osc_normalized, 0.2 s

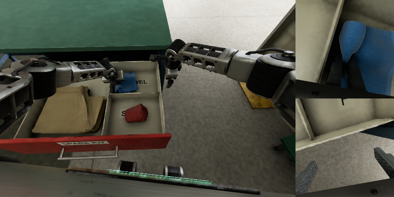R 583 -50 138, 29 4 -96, 95 12 29, 110. L 601 239 32, 40 1 -92, 20 -98 8, 11. Base. Head 6 57. Camera 109 7 641, 54 5 -84, 10 -100 0

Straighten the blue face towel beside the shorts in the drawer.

[0.000, 0.000, 0.000, 0.000, 0.000, 0.000, -0.99, 0.004, -0.040, -0.005, -0.006, 0.006, -0.024, 0.87, 0.000, 0.000, 0.000, 0.000, 0.000]
